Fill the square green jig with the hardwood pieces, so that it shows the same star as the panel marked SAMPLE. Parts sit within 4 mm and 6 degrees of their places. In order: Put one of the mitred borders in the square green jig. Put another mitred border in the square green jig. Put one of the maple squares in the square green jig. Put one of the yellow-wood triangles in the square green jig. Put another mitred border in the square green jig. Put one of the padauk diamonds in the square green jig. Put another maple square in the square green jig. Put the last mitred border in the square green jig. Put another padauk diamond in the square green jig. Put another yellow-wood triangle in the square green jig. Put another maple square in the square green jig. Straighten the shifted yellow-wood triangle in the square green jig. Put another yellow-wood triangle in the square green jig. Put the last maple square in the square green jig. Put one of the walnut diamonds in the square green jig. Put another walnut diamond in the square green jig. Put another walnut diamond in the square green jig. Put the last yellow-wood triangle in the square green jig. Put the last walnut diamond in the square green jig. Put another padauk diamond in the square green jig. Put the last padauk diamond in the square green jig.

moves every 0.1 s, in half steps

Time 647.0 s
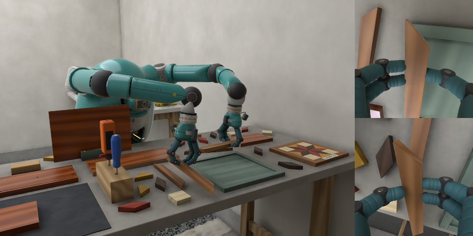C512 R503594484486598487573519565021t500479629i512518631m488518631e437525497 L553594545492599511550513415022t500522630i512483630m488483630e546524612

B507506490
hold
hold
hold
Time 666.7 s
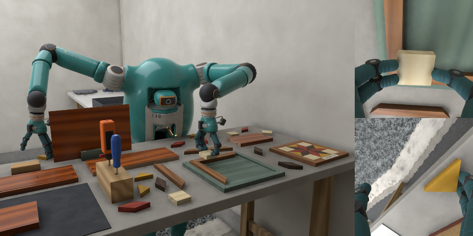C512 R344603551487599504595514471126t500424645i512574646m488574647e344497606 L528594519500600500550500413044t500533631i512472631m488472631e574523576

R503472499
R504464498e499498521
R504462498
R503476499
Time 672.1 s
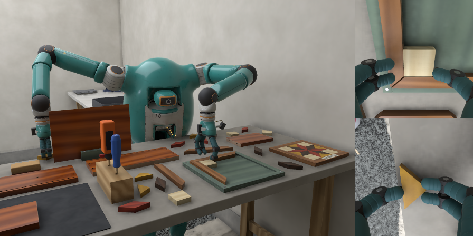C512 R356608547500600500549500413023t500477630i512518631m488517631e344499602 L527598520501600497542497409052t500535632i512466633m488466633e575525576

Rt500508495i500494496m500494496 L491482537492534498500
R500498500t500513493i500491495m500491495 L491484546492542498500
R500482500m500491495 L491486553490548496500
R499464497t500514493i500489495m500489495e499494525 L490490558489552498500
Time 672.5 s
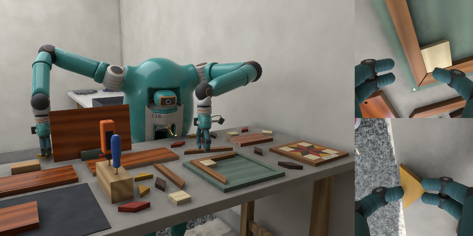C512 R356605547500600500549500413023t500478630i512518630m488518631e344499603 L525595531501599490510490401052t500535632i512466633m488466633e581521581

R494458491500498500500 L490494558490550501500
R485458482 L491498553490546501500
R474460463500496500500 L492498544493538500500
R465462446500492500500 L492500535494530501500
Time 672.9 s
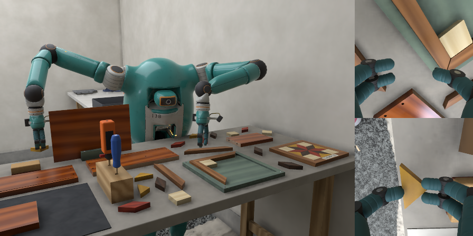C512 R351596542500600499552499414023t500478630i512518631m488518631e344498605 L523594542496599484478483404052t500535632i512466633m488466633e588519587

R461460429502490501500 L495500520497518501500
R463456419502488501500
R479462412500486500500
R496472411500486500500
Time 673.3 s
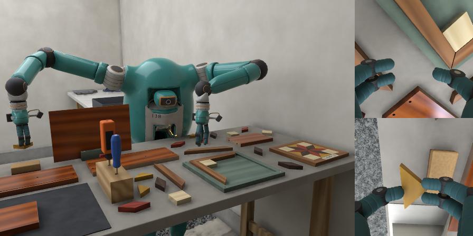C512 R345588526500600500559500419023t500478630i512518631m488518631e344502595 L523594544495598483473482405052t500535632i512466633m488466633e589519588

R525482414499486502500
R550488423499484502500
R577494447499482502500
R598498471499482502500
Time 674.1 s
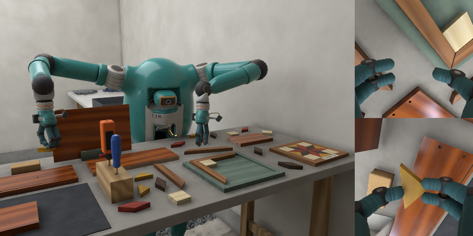C512 R382585509500600499579500438023t500478630i512518631m488518631e350510575 L523594544495598483473483405052t500535632i512466633m488466633e589519588

R609502506500482500500 Le500492500
R609502506500482500500
R608502508501484498500
R608502508501484498500
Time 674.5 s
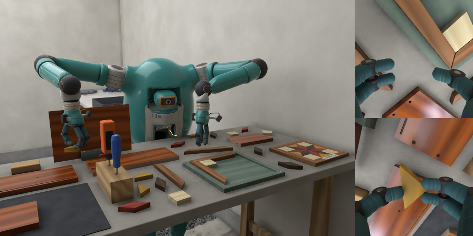C512 R406586510500600499586500449023t500478630i512518631m488518631e356511566 L523594544495598483473483405052t500535632i512466633m488466633e589518588

R608502508501482498500
R608502508500482500500
R609504506498482499500e558512444
R609504506498482499500e564508446
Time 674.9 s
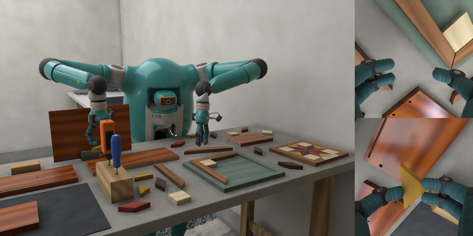C512 R430586512500600499593500462023t500478630i512518631m488518631e367514554 L523594543495598483473483405052t500535632i512466633m488466633e589518588

R607504505500482500500e570510447
R608506501500480500500e576516448
R605508482499480497500e584518451
R596514466500478500500
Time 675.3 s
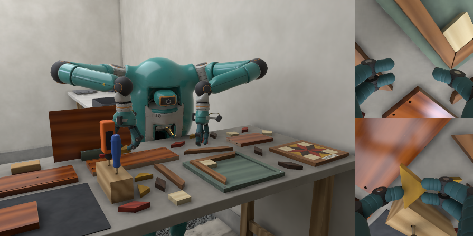C512 R453588510500600499597500476023t500478630i512518631m488518631e384517542 L523594544495599483473483405052t500535632i512466633m488466633e589518588

R590516450500476500500
R585518442498478499500
R573518442498480499500
R560518445498482499500
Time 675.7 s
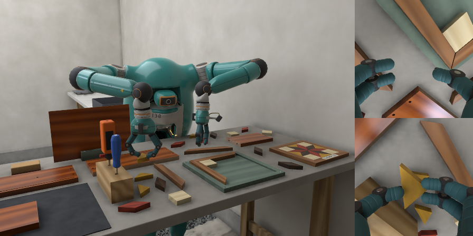C512 R471592497500600500600500493023t500478630i512518631m488518631e405523535 L523594544495598483473483405052t500535632i512466633m488466633e589518588

R544516455498486499500
R533512466498488499500
R516506482
hold
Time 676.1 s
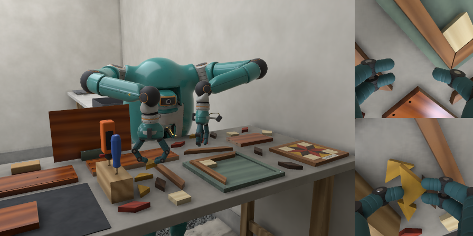C512 R477594491501600499600499500023t500478630i512518631m488518631e416526534 L523594544495598483473483405052t500535632i512466633m488466633e589518588

R498500499
R500500500
R500500500499500502500 B500500501
B500498508
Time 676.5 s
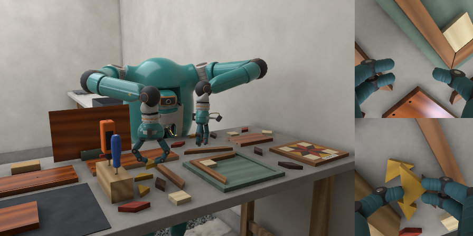C512 R477594491500600499600500500023t500478630i512518631m488518631e416526534 L523594544495598483473483405052t500535632i512466633m488466633e589518588

B500494521
B500489535
B500486548
B501483558
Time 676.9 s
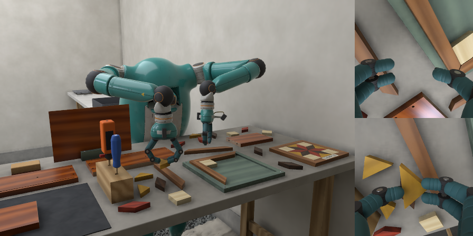C512 R488594491500600499600500510023t500478630i512518631m488518631e423526528 L529594548497598483483483403052t500535632i512466633m488466633e590518599

B501481566
B501480570
B501480571
B501481569
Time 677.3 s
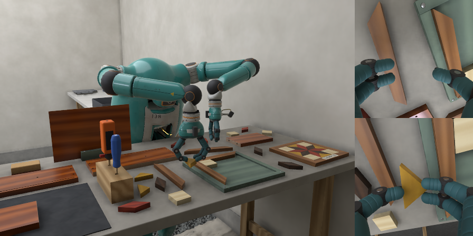C512 R514594496500600499594500533023t500478630i512518631m488518631e441526517 L541594561501598483506483402052t500535632i512466633m488466633e589518621

B500482564
B500484556
B500487545
B500491532
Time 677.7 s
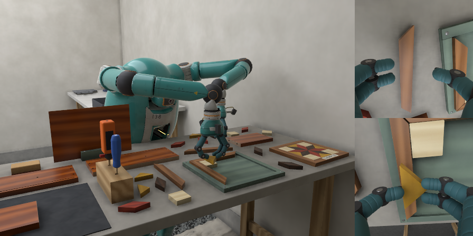C512 R531594503501600499588500547023t500478630i512518631m488518631e456526511 L547594571504598483522483404052t500535632i512466633m488466633e584518640

B500495518
hold
hold
hold
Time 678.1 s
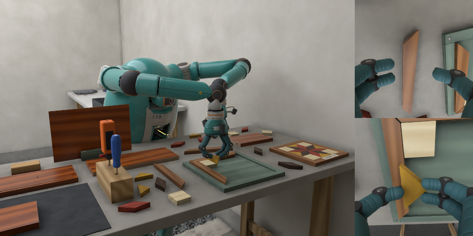C512 R533594504501600499587500549023t500478630i512518631m488518631e459526511 L548594572504598483523483404052t500535632i512466633m488466633e583518643

hold
R502514501 L494522499t500497497i500504497m500504497
R504528500501500503500 L486544496500502500500t500495497i500505497m500505497
R504532500 L486554496i500505498m500505498
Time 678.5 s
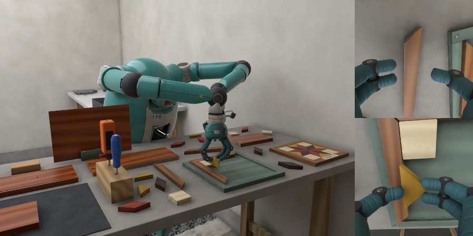C512 R534597504500600499587501549023t500478630i512518631m488518631e460528511 L546599572504599483523483404047t500532630i512469631m488469631e583521641

R503524499502500501500 L488554497500502500500i500504499m500504499
R500518500 L492546498t500499500i500503500
R502514501 L496534500t500499500
R502512501 L499518502i500501500m500501500
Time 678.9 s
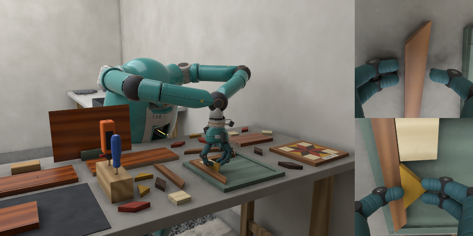C512 R534602504499600500587500549023t500478630i512518631m488518631e462531512 L544609571504599483522483404040t500530629i512473630m488472630e582528639

R500514500 Lt500499500
R498512499
R498510499 Li500499501
R498506499
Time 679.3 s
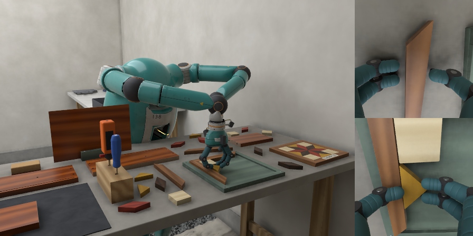C512 R534604504499600500587501549023t500478630i512518631m488518631e462532512 L544609571504599483522483404039t500529629i512473630m488473630e582528639

R497504498 Lm500499501
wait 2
R500500500
Li500498502
Rt500511495i500491496m500491496 Lt500496500i500503501m500503501
Rt500504499i500497499m500497499 Lt500495500i500504501m500504501
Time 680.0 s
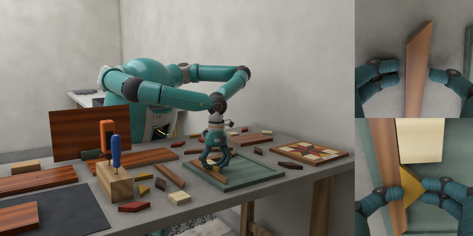C512 R533605504499600500587500549023t500478630i512518631m488518631e461532512 L544609571504599483522483404038t500528629i512473630m488473630e582528639

R500498500t500499500i500501500m500501500 Lt500495500i500505500m500505500
Rt500497500i500502500m500502500 L501502498i500505500m500505500
R500496500t500496500i500504500m500504500 Lt500498500i500505500m500505500
R500494500t500494500i500507500m500507500 Lt500498500i500505500m500505500
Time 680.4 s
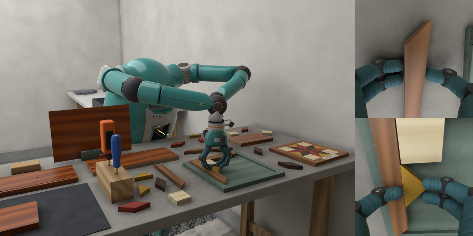C512 R533604504499600500587501549026t500476630i512520631m488519631e461532512 L544609571504599483522483404028t500524629i512479630m488479630e582528639

R500492500t500492500i500510500m500511500 Lt500497500i500504500m500505500
R500486500 Lt500501500i500500501m500500501
R498478503t500496500 Lt500496498i500503499m500503499
R491472518t500499500 Lt500491495i500507497m500507497
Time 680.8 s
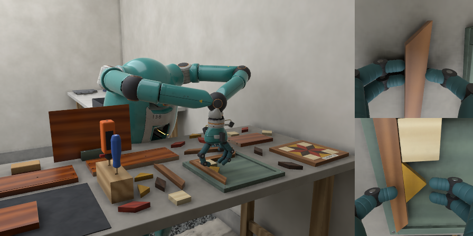C512 R533601504499600500587500549043t500469630i512529631m488529631e460530511 L544609571504599483522483404026t500524630i512481631m488481631e582528639

R482468536 Lt500487493i500510495m500510495
R471462555e470468484 Lt500489494
R463460571e467464485 L500498500t500488495i500511495m500511495
R463464583 L500488500t500489496
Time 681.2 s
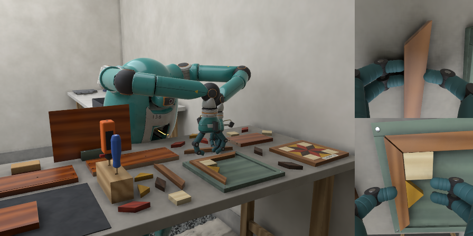C512 R528594513500600500587501549044t500469630i512530631m488530631e454524508 L544609571504599483522483404023t500521628i512481630m488481630e582528639

R467468592 L503478499
R474478599 L512466500500496500500i500512495
R485490604 L527460502500490500500e504468517
R499504605 L553470505500478500500
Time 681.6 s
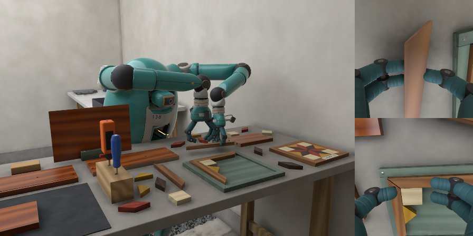C512 R521588537499600499587501549044t500469630i512530631m488530631e454521508 L547603571505598483525483405022t500521628i512481630m488481631e583523641

R506514605503502499500 L580482507500466500500
R510520605e553508528 L596488508500460500500
R512520606e561506535 L602488506500458500500
R513520604 L604488507500458500500
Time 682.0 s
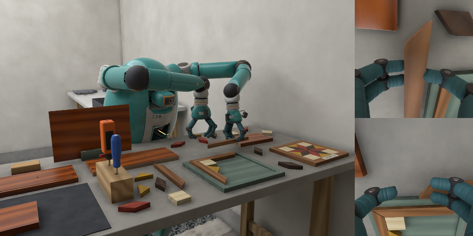C512 R523591560500600500588500548044t500469630i512530631m488530631e466522514 L567599573509598485551482416022t500521628i512481631m488482631e585521649

R511522603 L602488506500458500500
R511520603 L599486495500458500500
R511520603 L588486484500458500500
R511520603499500497500 L539486456500456500500t500489496i500512494m500512494
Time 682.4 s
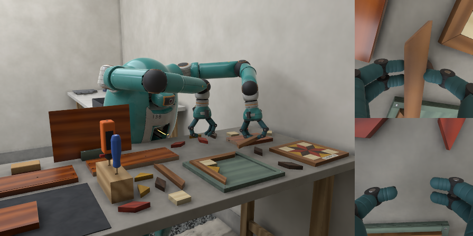C512 R525596583499600500587501548044t500469630i512530631m488530631e480526526 L589596572513599489576483437022t500521628i512481631m488482631e585521651

R510520598 L484488431501456498500e480496422
R509518585 L442492427501458498500
R507514572e537506554 L422496433500458500500
R505510560 L416498439500458500500
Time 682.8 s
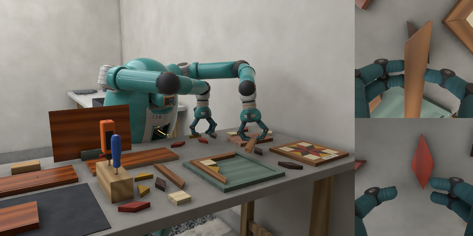C512 R527600602500600500588500548044t500469630i512530631m488530631e490529539 L579594557516599494592483465022t500521628i512482631m488482631e580521633

R505508545 L418500442500460500500
R502504523 L428500449498466499500
R501502506 L437500457500470500500
L450500467500476500500
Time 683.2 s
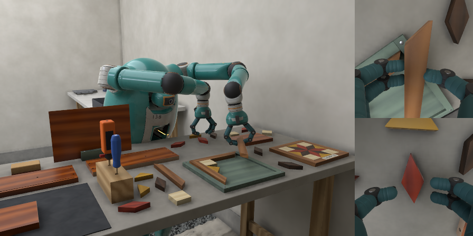C512 R528601609500600500588500548044t500469630i512530631m488530631e493530544 L564594546518598498598482491022t500521628i512482631m488482631e571522618

L464500475500482500500
L481500488
L495500497
hold
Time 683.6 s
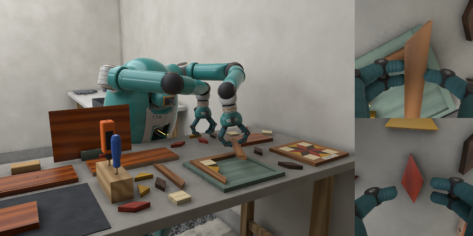C512 R528601608500600500588500548044t500469630i512530631m488530631e493530544 L559594543518598500598482499022t500521628i512482631m488482631e568523613

Lt500490497m500512493
R498502499
R497516498500498500500
R498528496
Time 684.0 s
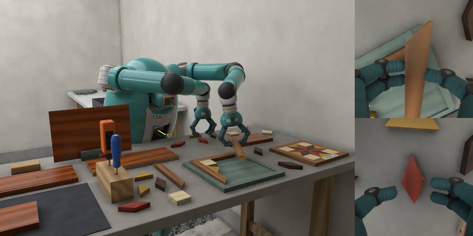C512 R528603608500600500587500549044t500469630i512530631m488530631e493531544 L559594543518598500598482499023t500522629i512482630m488482631e568523613

R499530497500498500500
R498524499
R497514501
R500504500
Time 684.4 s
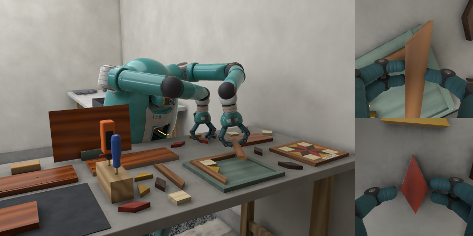C512 R528608608500600500587500550044t500469630i512530631m488530631e493534544 L559594543518598500598482499023t500522629i512482630m488482630e568523613

hold
hold
Rt500506500i500495500m500495500
Rt500507500
Ri500495500m500494500
